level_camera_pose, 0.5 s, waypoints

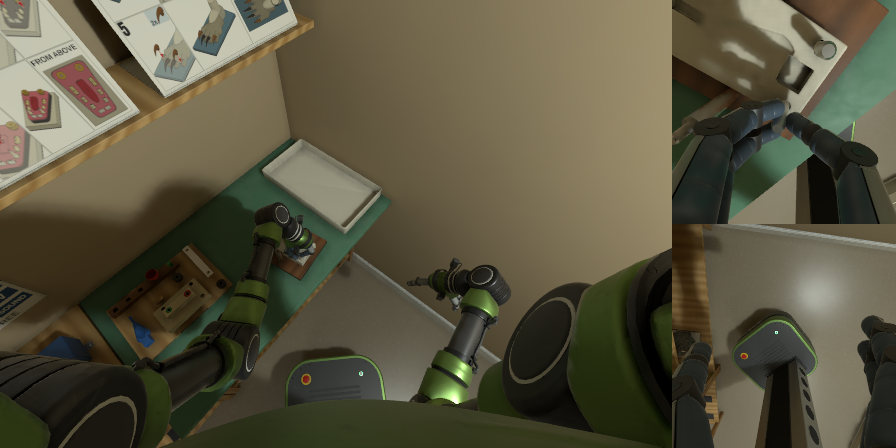R 303 863 254, 3 100 6, 89 0 -46, 126, tips 0 -75 146, 12 74 147, -12 74 147. L -127 886 400, -10 99 1, 99 10 -11, 1, tips 0 10 145, 12 -8 146, -12 -9 147. Base. Camera 970, 0 86 51, 100 0 0
R576716314503600506589500454126t500500500i500500500m500500500 L468722350490599501599510489001t500500500i500500500m500500500 B500500500

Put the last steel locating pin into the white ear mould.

L468725350490599501599510489000t500497499i500502499m500502499
